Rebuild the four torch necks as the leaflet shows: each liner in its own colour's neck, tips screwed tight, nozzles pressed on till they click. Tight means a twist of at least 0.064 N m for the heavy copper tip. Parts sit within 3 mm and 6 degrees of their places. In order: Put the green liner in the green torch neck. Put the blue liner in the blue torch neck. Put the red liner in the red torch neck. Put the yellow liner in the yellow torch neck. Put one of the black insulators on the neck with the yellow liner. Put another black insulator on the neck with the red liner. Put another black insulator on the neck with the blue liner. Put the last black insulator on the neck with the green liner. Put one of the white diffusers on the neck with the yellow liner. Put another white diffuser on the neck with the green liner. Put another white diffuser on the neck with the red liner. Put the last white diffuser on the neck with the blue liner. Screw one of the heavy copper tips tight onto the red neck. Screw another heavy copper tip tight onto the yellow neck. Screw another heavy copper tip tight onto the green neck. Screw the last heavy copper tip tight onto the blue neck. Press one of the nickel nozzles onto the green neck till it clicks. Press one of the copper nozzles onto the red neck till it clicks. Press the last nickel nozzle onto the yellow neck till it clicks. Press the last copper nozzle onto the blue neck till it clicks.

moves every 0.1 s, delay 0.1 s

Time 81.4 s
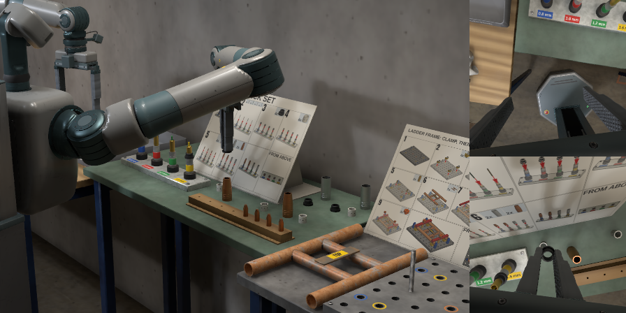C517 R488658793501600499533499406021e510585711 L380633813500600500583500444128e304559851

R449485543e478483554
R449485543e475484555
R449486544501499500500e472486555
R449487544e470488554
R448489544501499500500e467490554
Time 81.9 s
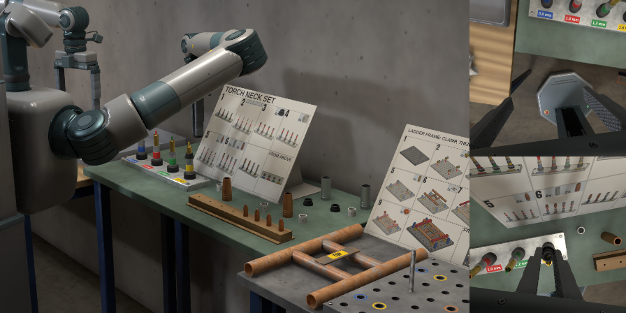C517 R466652812500600499535499406021e500577735 L380633813500600500583500444128e304559851

R448490543e465492553
R449492543501498500500e463495552
R449497543e462500550
R452503541e462504548
R463510531e471508537
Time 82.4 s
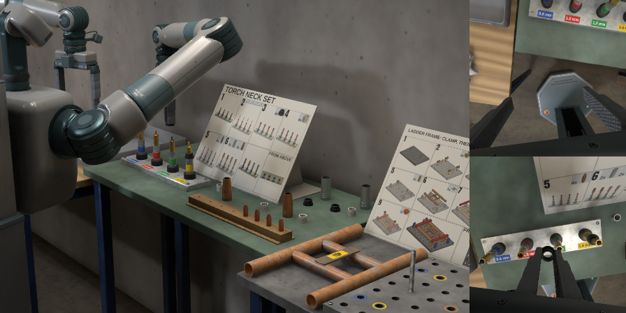C517 R444648832500600499536499407021e484573758 L379633814500600500583500444128e304559851

R477514520501499500500e482509525
R489512508
hold
hold
hold
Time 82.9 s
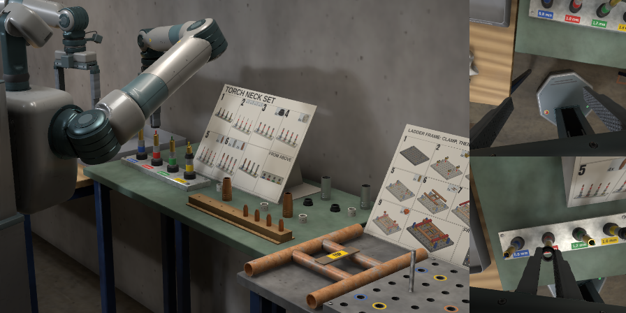C517 R433653841500600500537500407021e476575769 L379633814500600500583500444128e304559851

R500499499
hold
hold
R501500498
R502500497
hold
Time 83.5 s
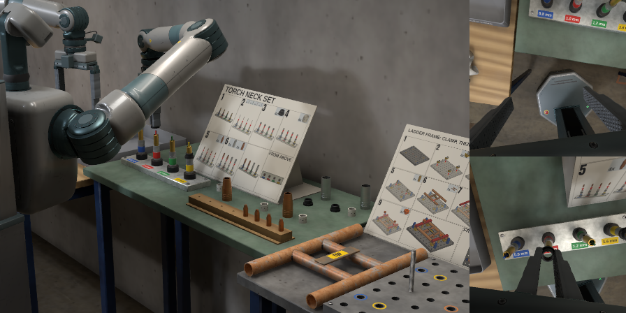C517 R433653841500600500538500407021e476576768 L379633814500600500583500445128e304559851

hold
hold
hold
R499508499
R499517498
R499527498
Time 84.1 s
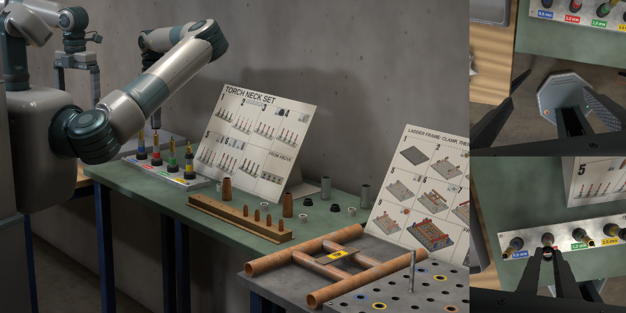C517 R433655841500600500537500407021e477576768 L379633814500600500583500445128e304559851

R500530499
R500528499
R500522499
R500513499
hold
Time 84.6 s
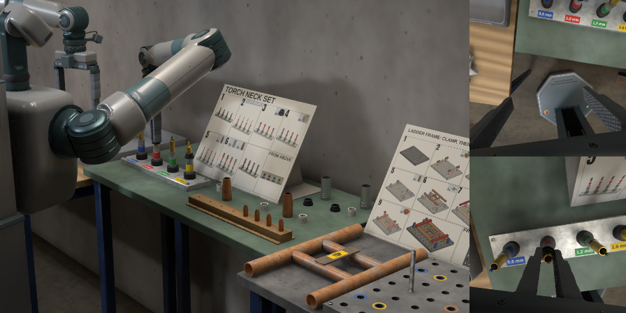C517 R433667841500600500537500407021e478582771 L379633814500600500583500445128e304559851

R499501498
hold
hold
R500499499500500500515
hold
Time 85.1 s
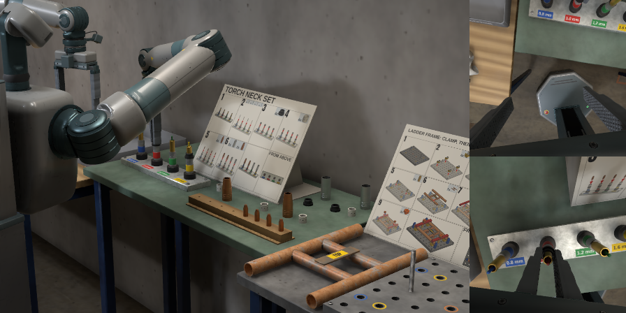C517 R433668841500600500537500407021e479583771 L379633814500600500583500444128e304559851

hold
hold
R500497499
R500488499500502500500
R500476498500505500500e496487496
R502458497500508500500e494477491
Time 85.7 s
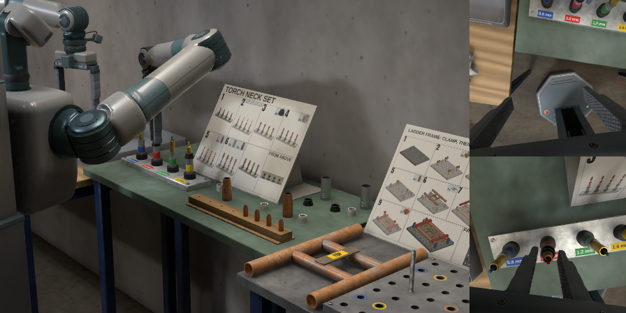C517 R433666841500600500536500407036e479583771 L379633814500600500583500444128e304559851

R506444494500511500500e495471485
R516440486500513500500e503472477
R528446476500513500500e512475468
R541459467500513501500e522482460
R549471461500513501500
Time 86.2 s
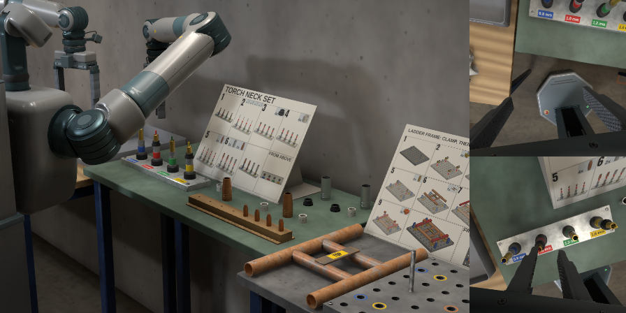C517 R440643836500600500520500402036e479571762 L379633814500600500583500444128e304559851

R553482458500514500500
R554489456499514500500
R554495456499513500500e529502451
R554499456499513500500
R554502456499513499500
